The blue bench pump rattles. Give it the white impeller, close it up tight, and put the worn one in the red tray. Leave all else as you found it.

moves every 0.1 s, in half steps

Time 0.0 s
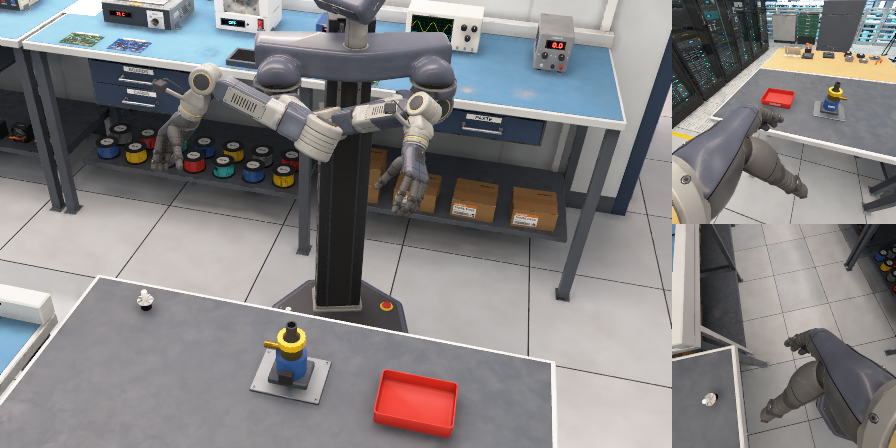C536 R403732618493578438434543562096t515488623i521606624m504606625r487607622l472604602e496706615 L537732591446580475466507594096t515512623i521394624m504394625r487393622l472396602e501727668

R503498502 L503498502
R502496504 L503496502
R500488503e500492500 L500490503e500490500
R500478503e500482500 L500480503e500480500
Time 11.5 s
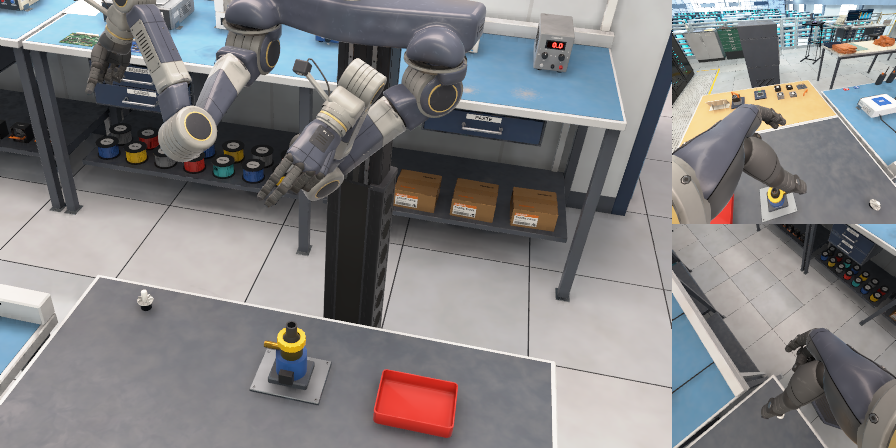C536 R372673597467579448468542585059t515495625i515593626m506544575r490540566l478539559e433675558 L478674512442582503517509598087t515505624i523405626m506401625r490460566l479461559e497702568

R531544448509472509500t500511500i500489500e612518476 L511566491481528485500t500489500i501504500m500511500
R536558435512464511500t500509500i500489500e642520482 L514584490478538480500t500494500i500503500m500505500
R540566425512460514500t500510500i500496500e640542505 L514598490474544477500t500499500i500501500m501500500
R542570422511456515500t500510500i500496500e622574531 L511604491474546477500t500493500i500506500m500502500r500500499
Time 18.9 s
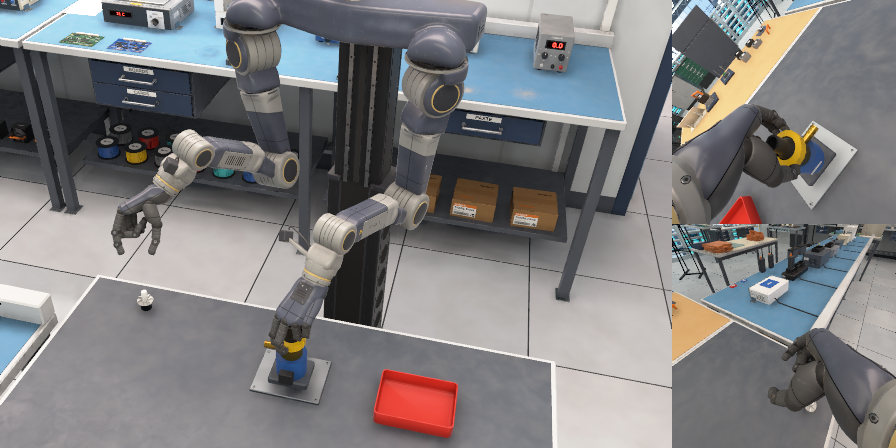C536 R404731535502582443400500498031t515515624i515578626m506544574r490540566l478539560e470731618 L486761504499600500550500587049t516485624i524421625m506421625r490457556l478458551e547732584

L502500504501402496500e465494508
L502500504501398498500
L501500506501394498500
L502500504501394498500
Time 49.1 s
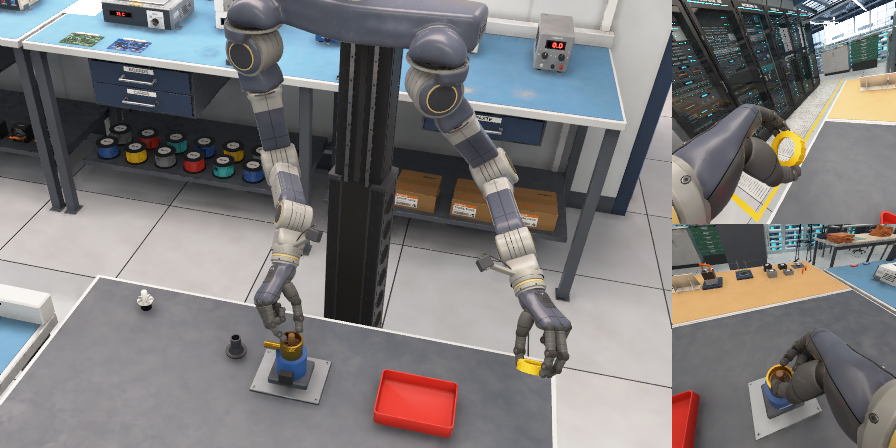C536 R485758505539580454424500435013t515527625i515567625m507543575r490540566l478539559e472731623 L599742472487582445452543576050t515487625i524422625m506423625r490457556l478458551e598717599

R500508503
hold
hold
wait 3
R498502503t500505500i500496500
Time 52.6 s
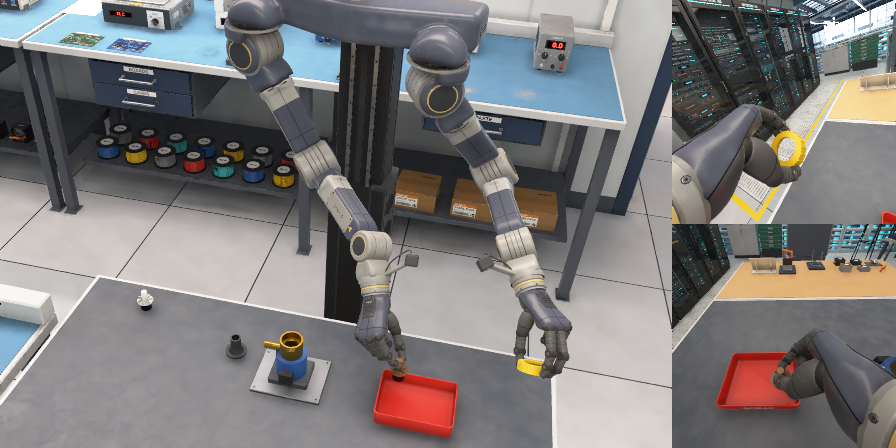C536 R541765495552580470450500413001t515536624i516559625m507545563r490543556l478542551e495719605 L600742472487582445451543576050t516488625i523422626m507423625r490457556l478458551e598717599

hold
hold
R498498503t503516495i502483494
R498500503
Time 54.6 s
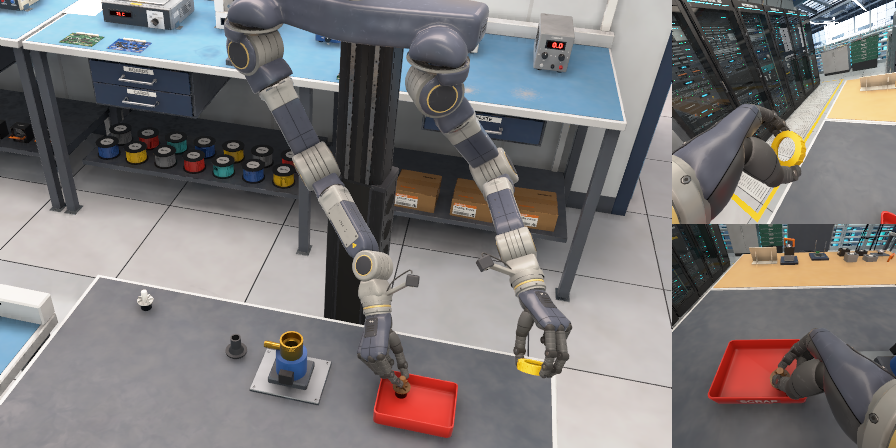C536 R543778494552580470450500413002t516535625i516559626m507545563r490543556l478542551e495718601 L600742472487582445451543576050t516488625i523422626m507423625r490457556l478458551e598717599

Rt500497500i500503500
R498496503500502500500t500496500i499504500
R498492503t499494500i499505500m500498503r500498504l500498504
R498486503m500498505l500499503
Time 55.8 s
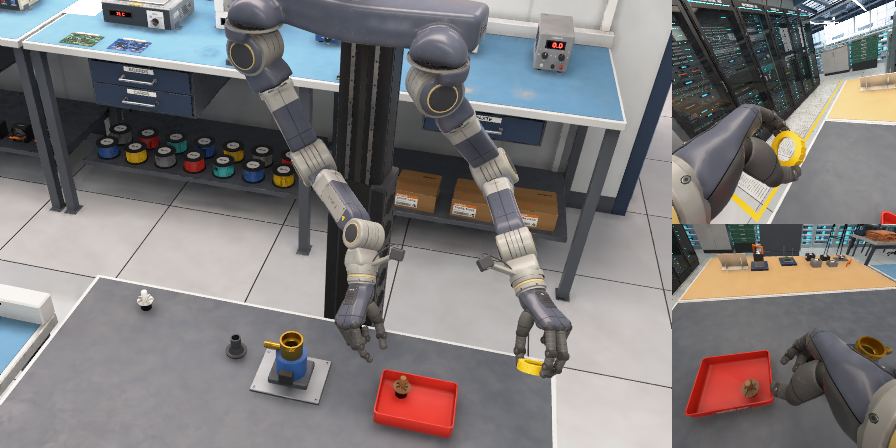C536 R526764501543583465435502424017t515524625i515570626m506543574r490541565l478539559e491723613 L600742472487582445452543576050t516488625i523422626m507423625r490457556l478458551e598717599

R404476543505524503500
R405476541505524503500
R405476541505522503500
R404476543505522503500e447520524 Li500509498
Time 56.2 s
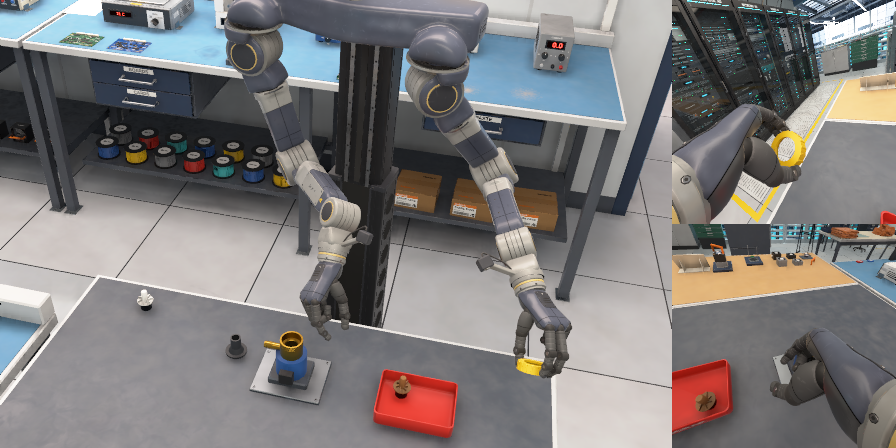C536 R505758510535585461423502436018t515524625i515570626m506544574r490540566l479539559e482728621 L600742472487582445451543576050t516488625i523422626m507423625r490457556l478458551e598717599

R404486543502524504500e435520520
R404496543502524504500e434516522
R403506545503524502500
R405512546502524501500
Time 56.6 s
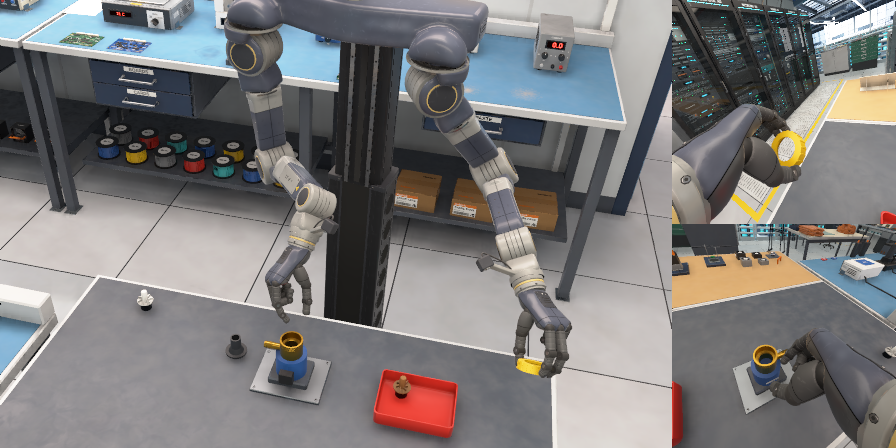C536 R484757519526587458413502451018t515524625i515570626m506544574r490540566l479539559e468732626 L600742472487582445452543576050t516487624i524423625m507423625r490457556l478458551e598717599

R406516544500524503500
R404518543500524503500
R404520543500524503500
R404518543499524502500
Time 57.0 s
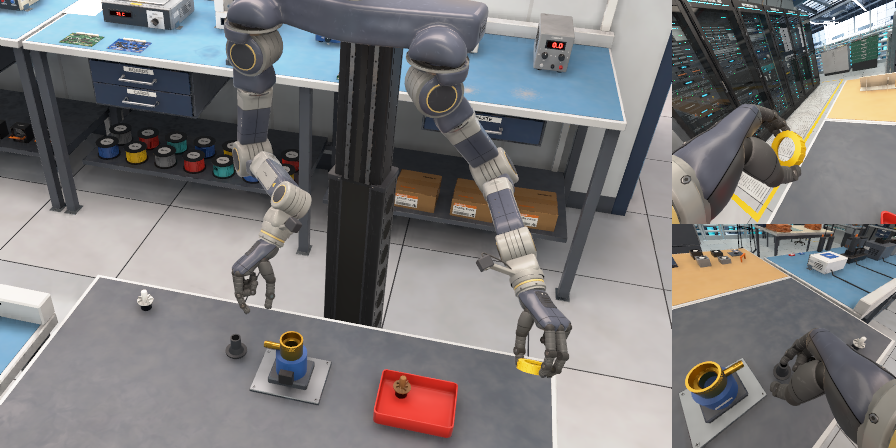C536 R463761528516587454406500467018t515524625i515570626m506544574r490540566l479539559e452732633 L600742472487582445451543576050t516487624i524423625m507423625r490457556l478458551e599717599

R406516544499524502500
R405518546499522502500
R406518544497522500500
R406518544497524500500
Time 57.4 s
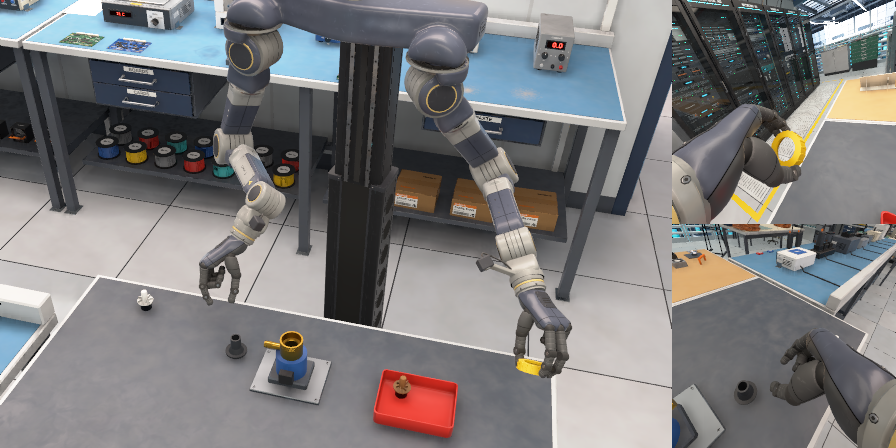C536 R442765537508586450401499484018t515524625i515570626m506544574r490540566l479539559e440729641 L600742472487582445452543576050t516487624i524423625m507423625r490457556l478458551e599717599

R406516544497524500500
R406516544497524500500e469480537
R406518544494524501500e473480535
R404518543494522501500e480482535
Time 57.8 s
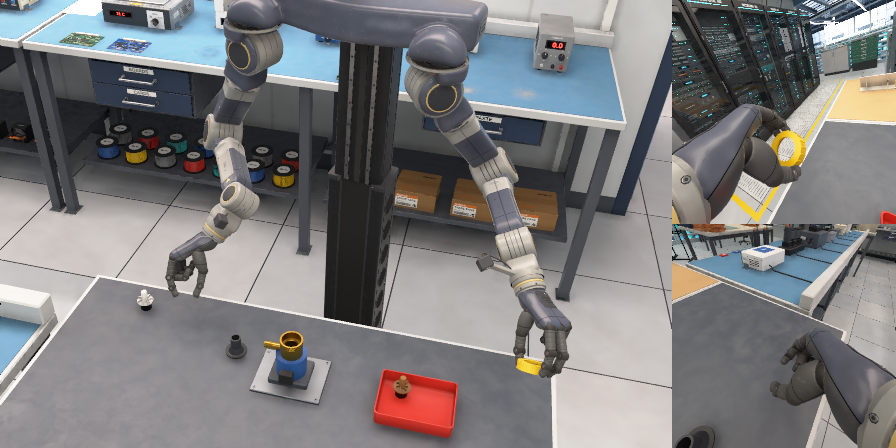C536 R422769546498585447400499502018t515524625i515570626m506544574r490540566l479539559e433724649 L600742472487582445452543576050t516487624i524423625m507423625r490457556l478458551e599717599

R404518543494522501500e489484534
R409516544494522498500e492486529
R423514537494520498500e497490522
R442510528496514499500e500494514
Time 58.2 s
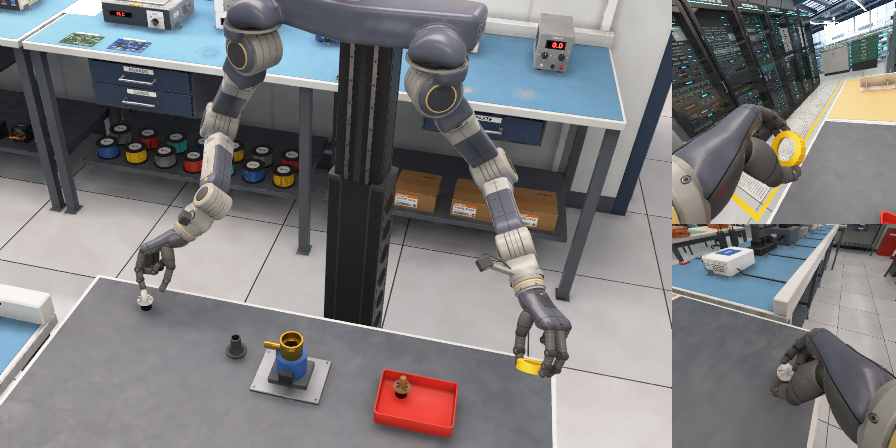C536 R402772554490583444402500518018t515524625i515570626m506544574r490540566l479539559e431721655 L599742472487582445452543576050t516487624i524423625m507423625r490457556l478458551e599717599

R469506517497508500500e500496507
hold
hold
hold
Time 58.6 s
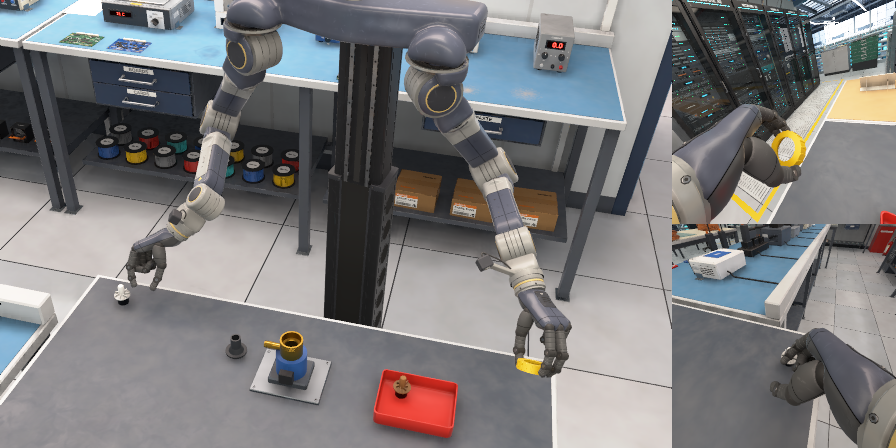C536 R398773556488582444402500521018t515524625i515570626m506544574r490540566l479539559e431721656 L599742472487582445452543576050t516487624i524423625m507423625r490457556l478458551e599717599

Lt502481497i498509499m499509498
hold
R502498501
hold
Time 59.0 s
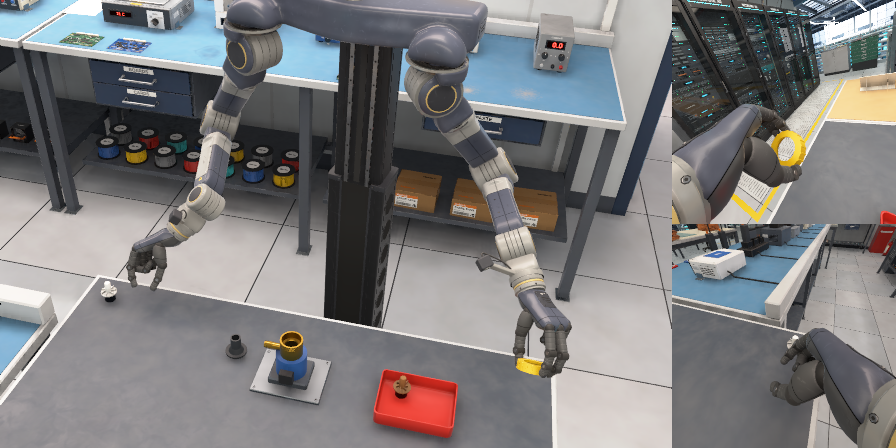C536 R398773556488582444402500521018t515524625i515570626m506544574r490540566l479539559e431721656 L599742472487582445452543576050t517487624i524422625m506423625r490457556l478458551e599717599

hold
hold
R475500507500506500500
R448500515500514500500
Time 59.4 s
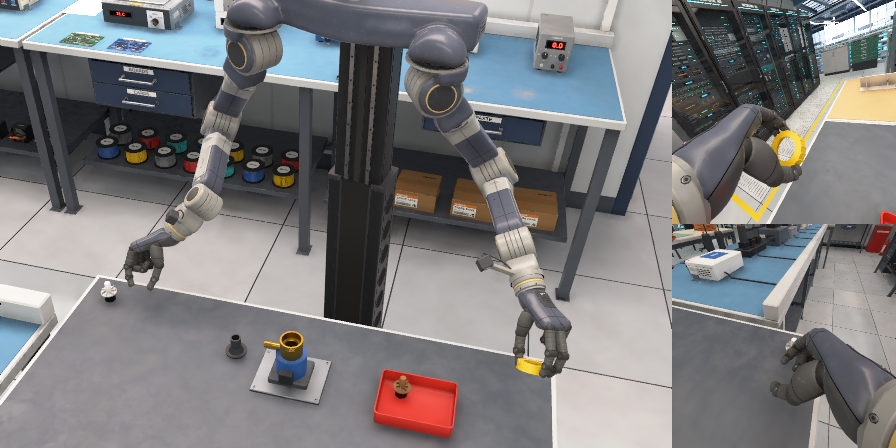C536 R396773556487582444403500523018t515524625i515570626m506544574r490540566l479539559e432721656 L599742472487582445452543576050t517487624i524422625m506423625r490457556l478458551e599717599

R425502523500520500500e509506491 Lt500482497m501509498
R414502525500522500500e505506486
R422502521500518500500e504508483
R441500518500514500500e503508485
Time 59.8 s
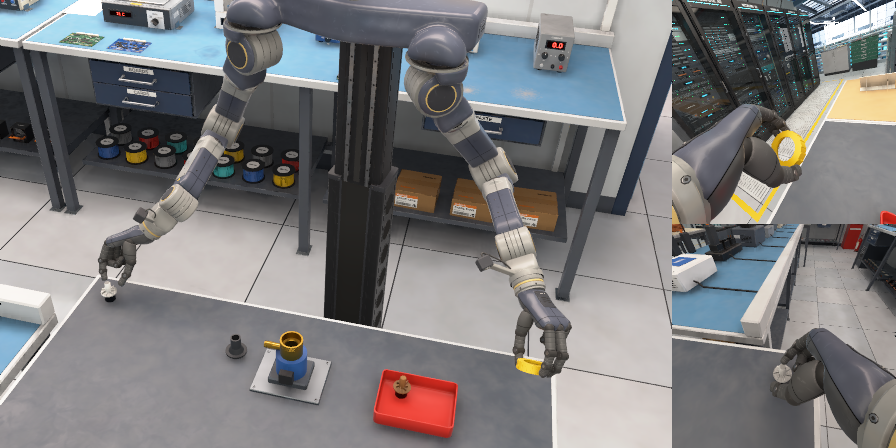C536 R377774561479582447407501538018t515524625i515570626m506544574r490540566l479539559e433723653 L599742472487582445452543576050t517487624i524422625m506423625r490457556l478458551e599717599

R468498512499508502500e501504491
R491498506499504502500e500502497
Lt499481497
hold
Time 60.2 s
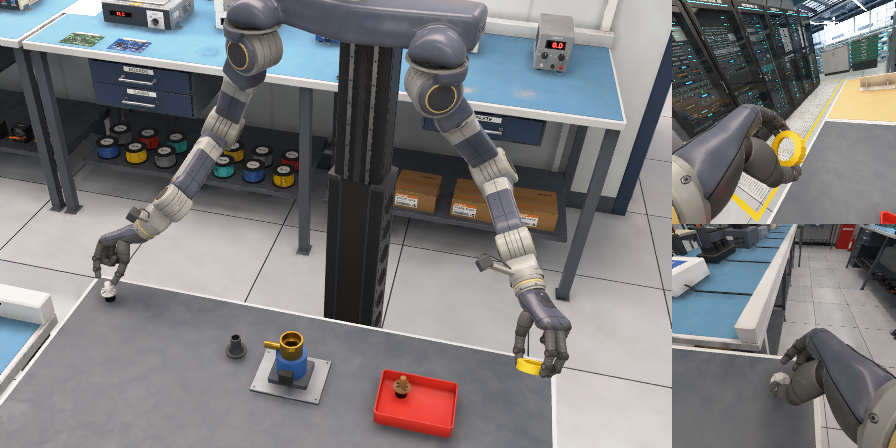C536 R375774562477582447409500540018t515524625i515570626m506544574r490540566l479539559e433723652 L599742472487582445452543576050t516487624i524422625m506422625r490457556l478458551e599717599

R499500502t500506500i500494500
R499508502i500493500
R500518503t499506500i500493500
R500522503t500505500i501493500
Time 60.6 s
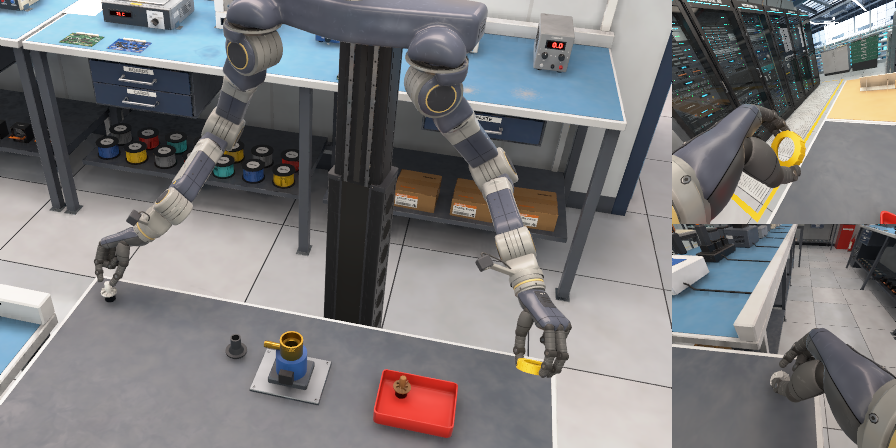C536 R375776562477582447409500540008t515530625i515563626m506544574r490540566l479539559e434724652 L599742472487582445452543576050t515487624i524422625m506422625r490457556l478458551e599717599

R500520503t500505500i501493500
Rt500506500i501493500
Rt500506500i501494500
Rt500505498i501494498
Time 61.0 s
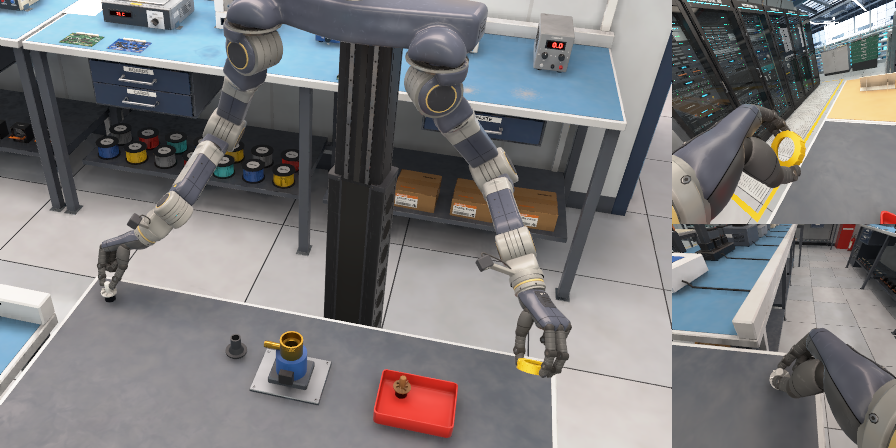C536 R375778562477582447409500540003t515534626i516559627m506544574r490540566l479539559e435724652 L599742472487582445452543576050t515487624i524422625m506422625r490457556l478458551e599717599

Rt500509497i501490496m500500497r500501498l500500498
Rt501512495i502487494r500500497
Rm500500497r500500497l500500497
Ri502488496m500500497r500500497
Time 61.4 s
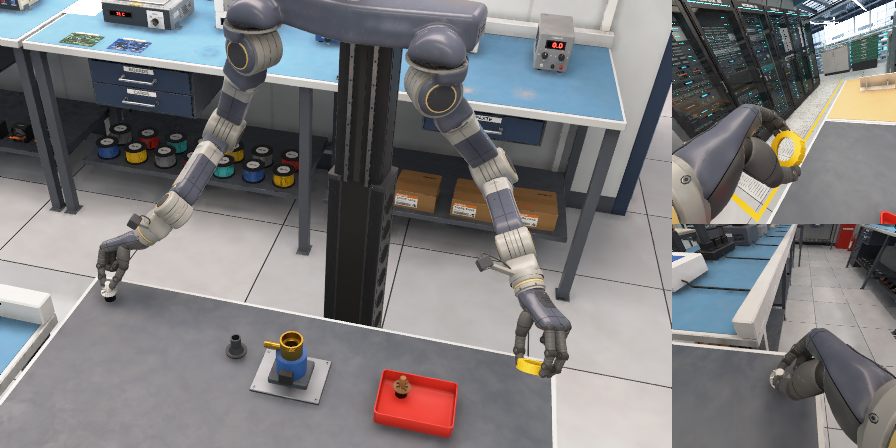C536 R375778562477582447409500540002t515534624i516557625m506544571r490540563l479540557e434724651 L599742472487582445452543576050t515487624i524422625m506422625r490457556l478458551e599717599

Rm500500497r500500497l501501498
Rm500500497r500500497l501501498 Lt502481498
hold
Rm500500497r500500497l500500498
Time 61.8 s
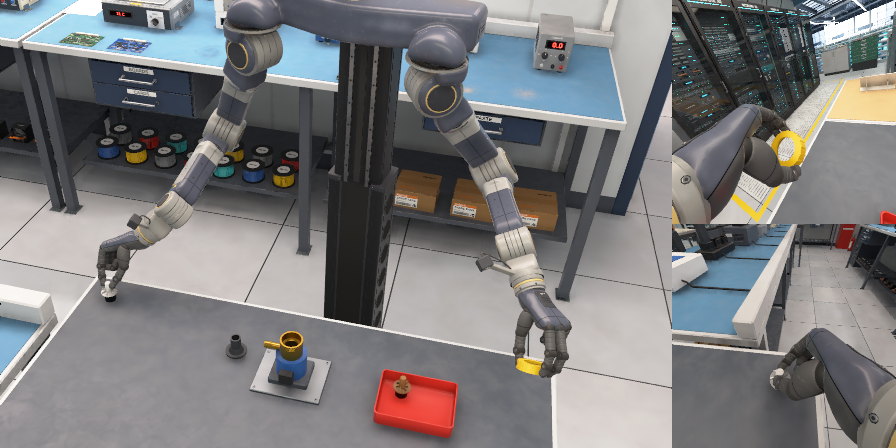C536 R375778562477582447409500540002t515534624i516558626m506544568r490540560l479540554e435724651 L599742472487582445452543576050t516487624i524422625m506422625r490457556l478458551e599717599

R499496502
R499492502m500500497r500501498l500500498
R500488503
R503482502m500500497r500501499l500501498
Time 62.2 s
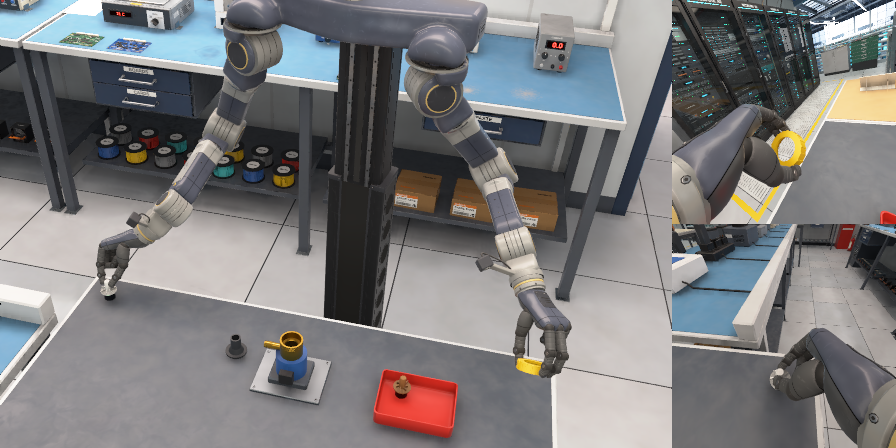C536 R374777562477582448409500541002t515534624i516558626m507544565r490541558l479541552e434724652 L599742472487582445452543576050t516487625i524422625m506422625r490457556l478458551e599717599

R513468495502492501500e487492508
R528456488504486501500m500501498r499501499e480488511
R552460475506480499500e485492504
R572470463506478499500e492498494
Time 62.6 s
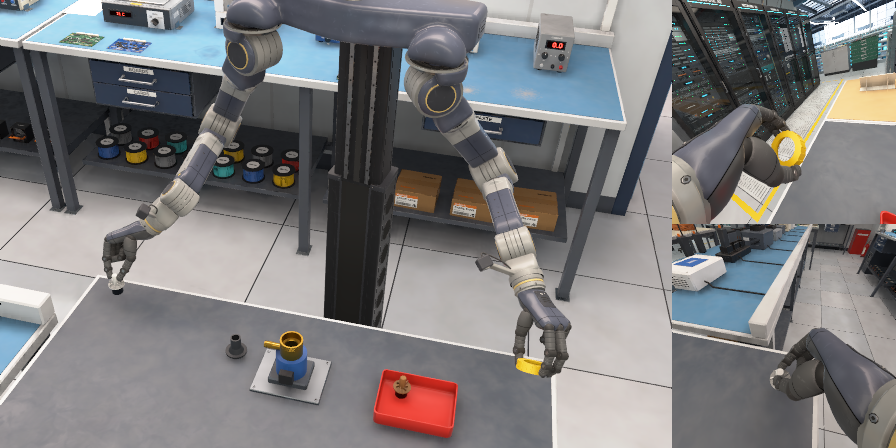C536 R383769557483584448405499530002t515534624i516558626m507545562r490542557l478541551e432722653 L599742472487582445452543576050t516487625i524422625m506422625r490457556l478458551e599717599

R587476456506476499500r500501499e495502487
R592476452506474499500e497506481
R592476452506472499500e500508476
R591476454506472499500e504510473
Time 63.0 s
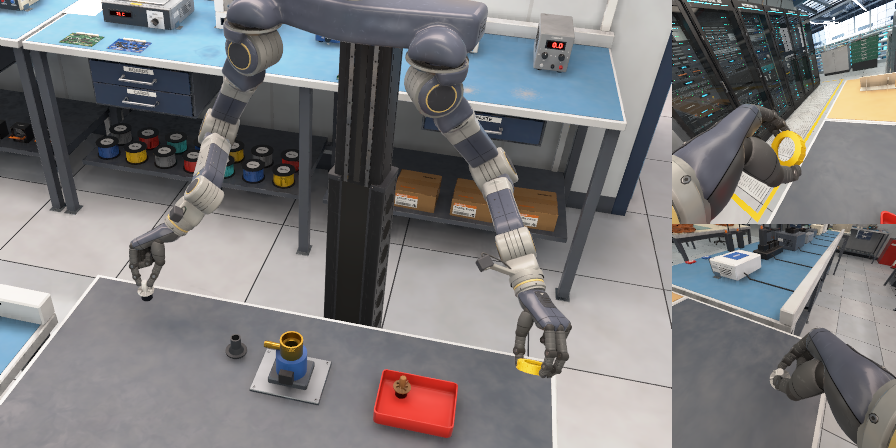C536 R403764547493586450401498510002t515534624i516558626m507545562r490542556l478541551e431723649 L599742472487582445452543576050t516487625i524422625m506422625r490457556l478458551e599717599

R591476454503474500500e509512470
R591476454501474498500e515516469
R592476455501472498500
R591478454501472498500e552524468
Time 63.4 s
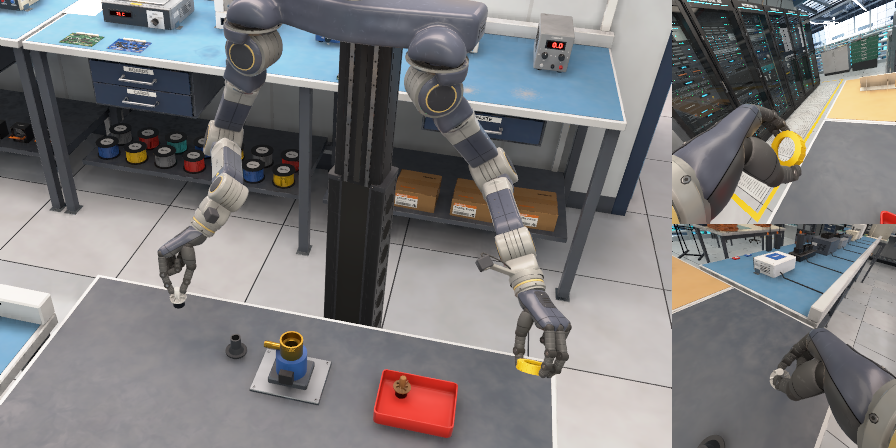C536 R424759536504587451401499490002t515534624i516558626m507545562r490542556l478541551e435727642 L599742472487582445452543576050t516487625i524422625m506422625r490457556l478458551e599717599

R591476454500472497500e566524468
R590476455500472497500e573522468
R591476454498474499500
R591476454497474498500
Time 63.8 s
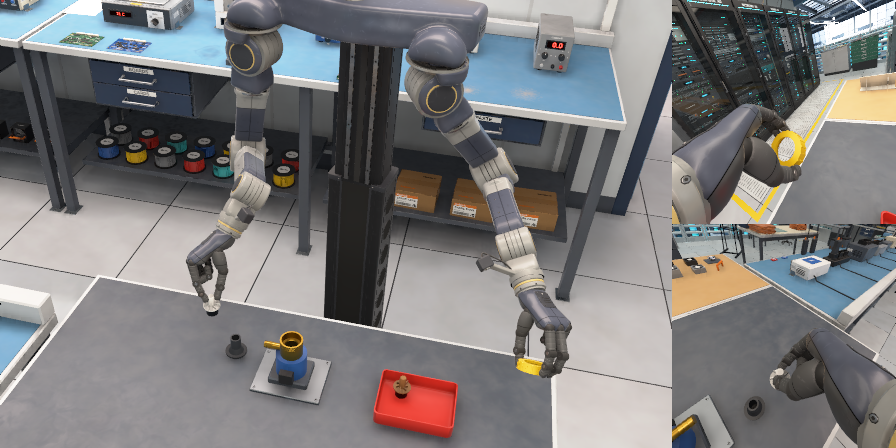C536 R444754526515587453405501470002t515534624i516558626m507545562r490542556l478541551e451732635 L600742472487582445451543576050t516487625i524422625m506422625r490457556l478458551e599717599

R591478454495472497500 Lt500481497
R590478455495472497500
R590476455495474497500
R590476455494474498500
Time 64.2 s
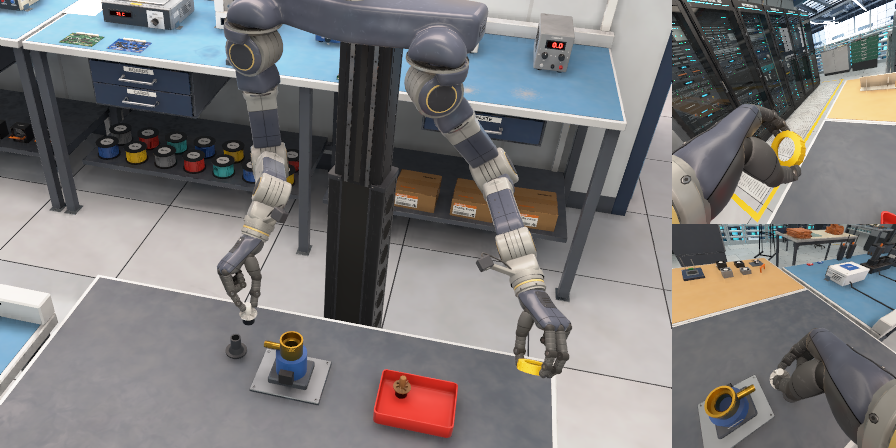C536 R465749515527585455413501451002t515534624i516558626m507545562r490542556l478541551e465732627 L600742472487582445451543576050t516487624i524422625m506422625r490457556l478458551e599717599

R591480454494474498500
R587484456492474497500e555488470
R574490464492478497500
R557494474495484497500
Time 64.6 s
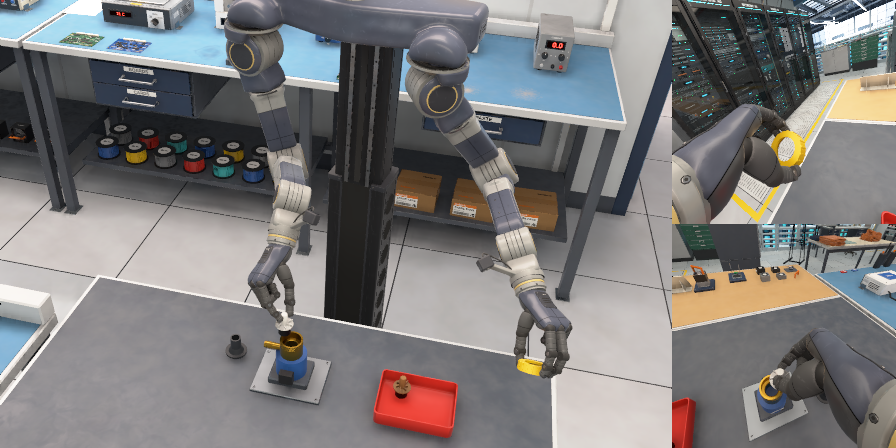C536 R483747506536583457423500436002t515534624i516558626m507545562r490542556l478541551e477730621 L600742472487582445451543576050t516487624i524422625m506422625r490457556l478458551e599717599

R529496486497492498500
hold
hold
R499498504
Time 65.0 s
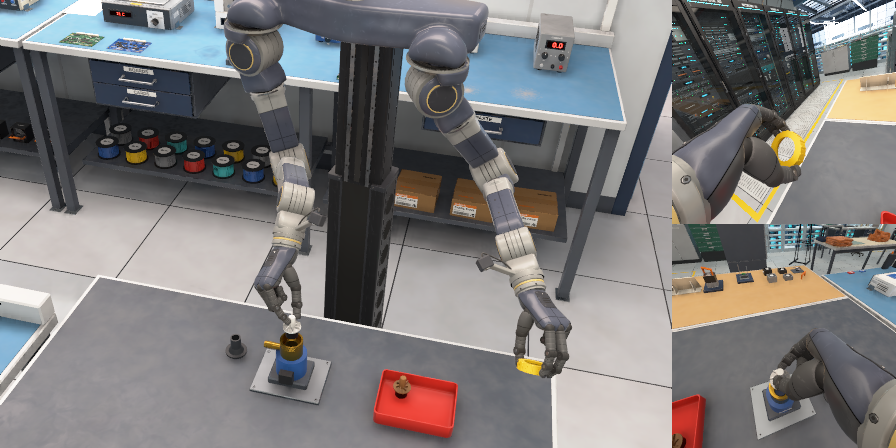C536 R485746505537582457424500435002t515534624i516558626m507545562r490542556l478541551e479729620 L600742472487582445452543576050t516487624i524422625m506422625r490457556l478458551e598717599

R500500503
R498506503
R496514502
R496520502
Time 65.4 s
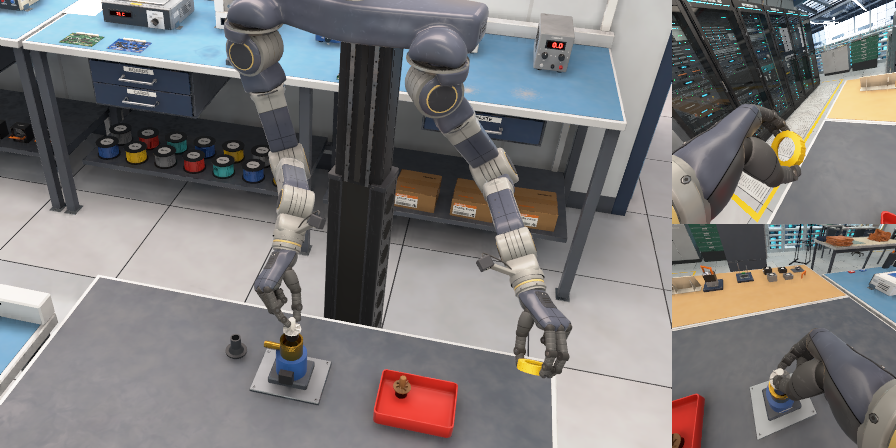C536 R485749505537582457424500435002t515534624i516558626m507545562r490542556l478541551e478730620 L600742472487582445451543576050t516487624i524422625m506422625r490457556l478458551e599717599

R496522502
R498522503
R498522503
R499520504
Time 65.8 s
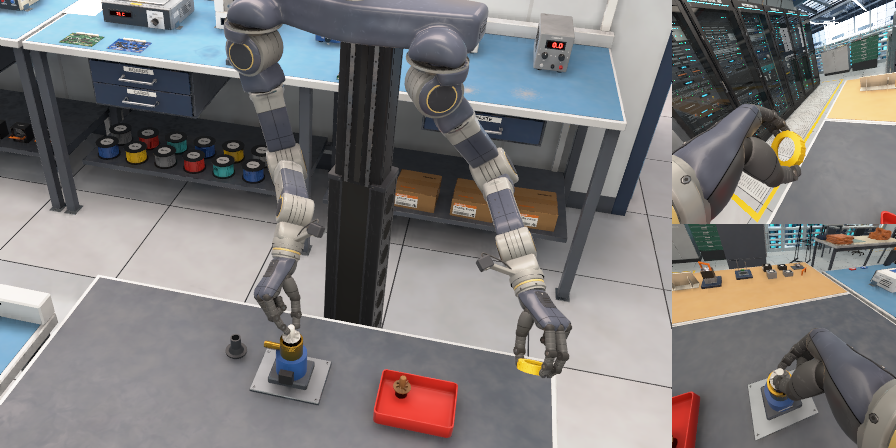C536 R485754504537582457424500435002t515534624i516558626m507545562r490542556l478541551e476730621 L600742472487582445452543576050t516487624i524422625m506422625r490457556l478458551e599717599

R499520504
R499522502
R499520502
R498516503
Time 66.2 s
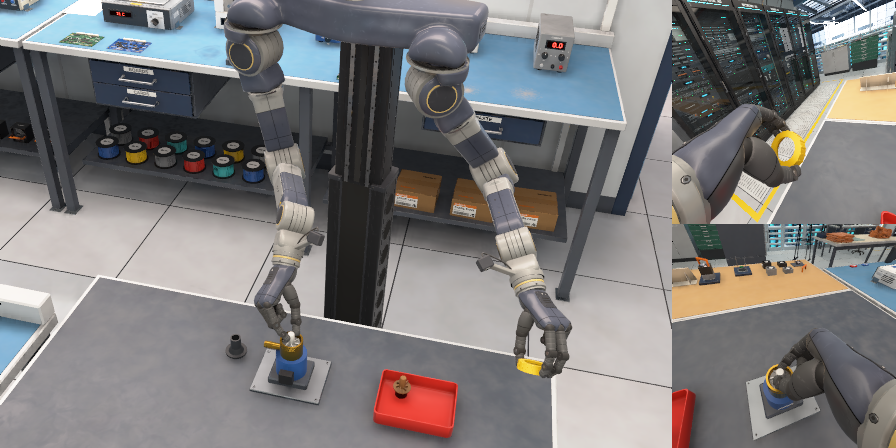C536 R485759505537582457424500435002t515534624i516558626m507545562r490542556l478541551e475730622 L600742472487582445451543576050t516487624i524422625m506422625r490457556l478458551e599717599

R500508503
R500504503
hold
hold
R498500503500502500500t501506498i501494498
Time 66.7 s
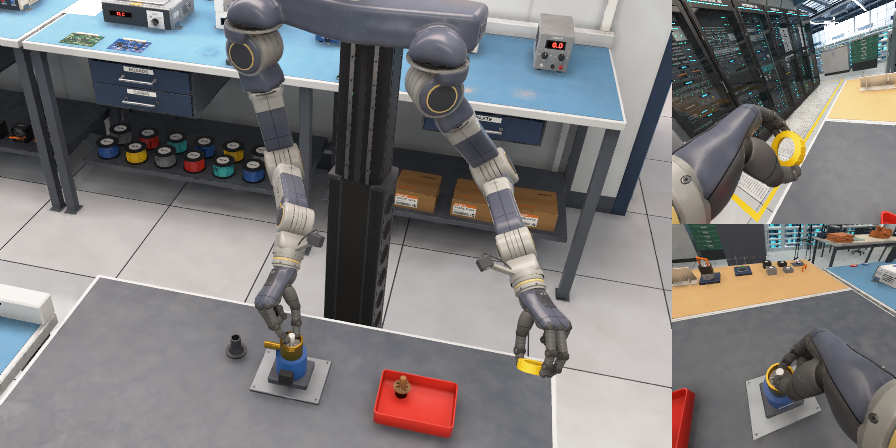C536 R485759505537582456424500435002t515534624i516558626m507545562r490542556l478541551e475730622 L600742472487582445452543576050t516487624i524422625m506422625r490457556l478458551e599717599

Rt499500500i500499500
R499500502500502500500t500499500i500502500
R499500502500502500500t500498500i500503500
R499498504500504500500t500497500i499504500
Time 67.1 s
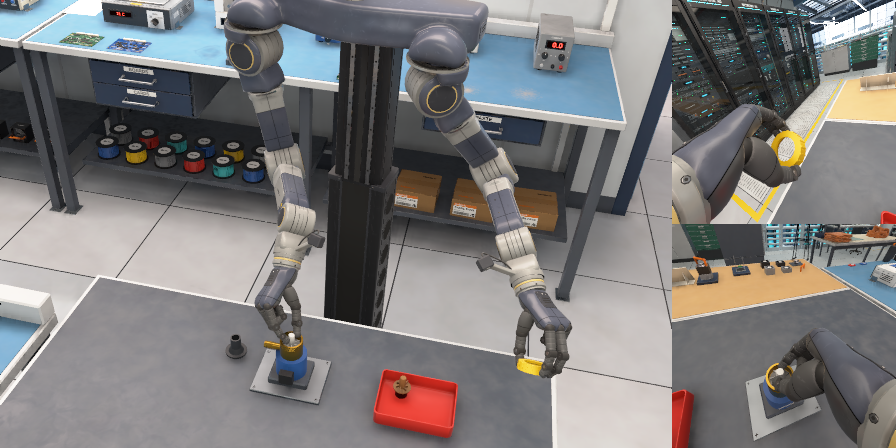C536 R485760504537582456423500436005t515532624i516560626m507545562r490542556l478541551e475730622 L600742472487582445451543576050t516487624i524422625m506422625r490457556l478458551e599717599

Rt500493500i499508500m500500502r500499502l500499501
R499492502t500495500i499506500m500497504r500497503l500498505
R499486502t500498500m500498507r500499506
R499478502m500497506r500499504
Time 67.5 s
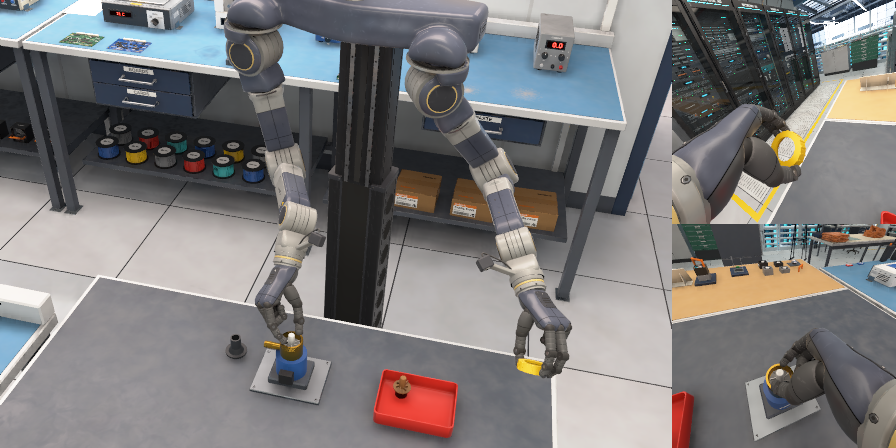C536 R485759505536582456422500437013t515527624i515566626m507544565r490540559l478540554e475730622 L600742472487582445451543576050t516487624i524422625m506422625r490457556l478458551e599717599

R498472503t500498500i500502500m500501507r500500503
R486468510500504500500t500492500i500508499m499501504r500500502l501500502
R473470518502508501500t500492500m499501503r500500502
R453492528502510501500m500500502r500500502
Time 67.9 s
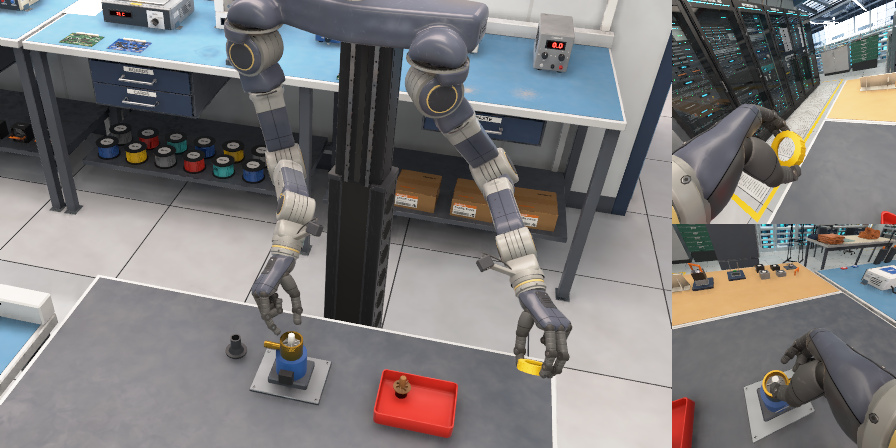C536 R482752506534582455420500439022t515521624i515573625m506543573r490540563l479539557e475730622 L600742472487582445451543576050t516487624i524422625m506422625r490457556l478458551e599717599

R438520537502512501500r500500502l500500502
R428546540502512501500r500500502
R427560542502514501500r500500502l500500502
R430568541502516501500
